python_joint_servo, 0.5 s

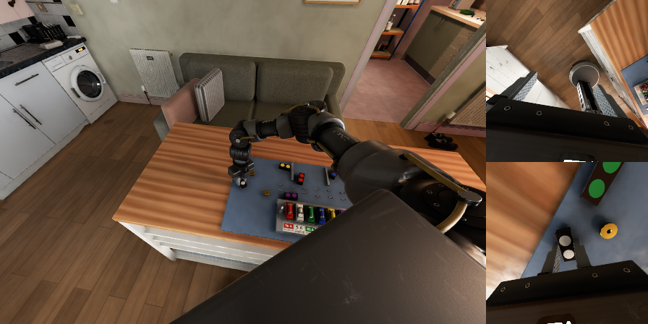R joints 72 28 -103 75 -65 -10 -52, 544 -259 29, 0 0 -100, 13 -99 0, 25. L joints -20 147 26 92 -79 52 122, 463 432 568, 0 0 -100, 0 -100 0, 110. Torso joints 867. Base. Head -29 50. Camera 118 -37 739, 57 -31 -76, -48 -88 0
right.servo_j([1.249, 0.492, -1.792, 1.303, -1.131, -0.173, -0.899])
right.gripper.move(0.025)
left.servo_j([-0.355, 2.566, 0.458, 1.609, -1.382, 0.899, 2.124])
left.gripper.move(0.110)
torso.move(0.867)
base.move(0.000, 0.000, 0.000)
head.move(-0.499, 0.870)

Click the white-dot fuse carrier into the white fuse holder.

right.servo_j([1.319, 0.603, -1.736, 1.546, -1.250, -0.199, -0.709])
right.gripper.move(0.000)
left.servo_j([-0.353, 2.566, 0.459, 1.612, -1.383, 0.899, 2.127])
